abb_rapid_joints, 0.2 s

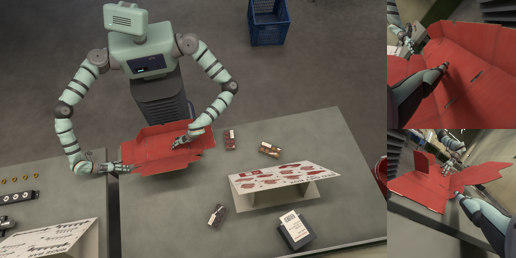R joints 86 58 -124 60 -10 67 55, 526 -290 810, -15 22 -96, 28 94 17, 22, tips 46 87 63, 22 120 82, 4 124 91. L joints 52 45 -51 97 100 -80 -15, 462 118 806, 0 16 -99, -4 99 16, 25, tips 47 -87 62, 23 -120 81, 4 -129 86. Torso joints 234. Base. Camera 1011 179 2096, -44 -1 -90, 17 98 -9
T_ROB_R: MoveAbsJ [85.6,57.6,-124.0,60.1,-10.2,67.1,55.3], vmax, fine, tool0;
T_ROB_R: g_MoveTo 22.2;
T_ROB_R: Set_thumb [46.5,87.4,62.5];
T_ROB_R: Set_index [22.2,120.1,81.8];
T_ROB_R: Set_middle [3.7,124.2,91.2];
T_ROB_L: MoveAbsJ [51.6,45.2,-51.5,96.5,100.4,-79.7,-15.5], vmax, fine, tool0;
T_ROB_L: g_MoveTo 24.7;
T_ROB_L: Set_thumb [46.9,-87.3,62.3];
T_ROB_L: Set_index [22.9,-120.5,81.4];
T_ROB_L: Set_middle [3.7,-128.6,85.6];
Set_torso [234.1];
Set_base [0.0,0.0,0.0];

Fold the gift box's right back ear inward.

T_ROB_R: MoveAbsJ [85.3,56.0,-123.8,57.4,-10.3,67.6,56.4], vmax, fine, tool0;
T_ROB_R: g_MoveTo 23.2;
T_ROB_R: Set_thumb [46.6,87.8,62.8];
T_ROB_R: Set_index [22.3,120.7,81.2];
T_ROB_R: Set_middle [3.7,128.8,85.5];
T_ROB_L: MoveAbsJ [52.6,44.7,-53.1,95.6,99.6,-81.4,-13.7], vmax, fine, tool0;
T_ROB_L: g_MoveTo 9.7;
T_ROB_L: Set_thumb [48.0,-87.2,62.7];
T_ROB_L: Set_index [23.3,-120.2,81.7];
T_ROB_L: Set_middle [4.2,-109.3,101.8];
Set_base [-0.2,0.0,0.0];
